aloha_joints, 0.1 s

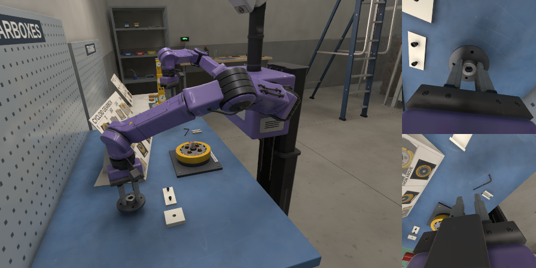R joints 146 69 53 127 77 114 -120, 382 -259 202, 0 0 -100, -70 -71 0, 26. L joints 118 32 37 74 -32 -77 -35, 607 289 51, 1 1 -100, 98 18 1, 30. Torso joints 718. Base. Camera 531 894 514, -23 -88 -41, -96 27 -3
[2.065, 0.552, 0.647, 1.285, -0.563, -1.343, -0.615, 0.31, 2.556, 1.198, 0.932, 2.211, 1.347, 1.989, -2.101, 0.27, 0.718, 0.000, 0.000, 0.000]

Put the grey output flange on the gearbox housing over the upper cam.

[2.255, 0.548, 0.588, 1.555, -0.552, -1.298, -0.353, 0.00, 2.556, 1.199, 0.932, 2.212, 1.346, 1.988, -2.101, 0.27, 0.718, 0.000, 0.000, 0.000]
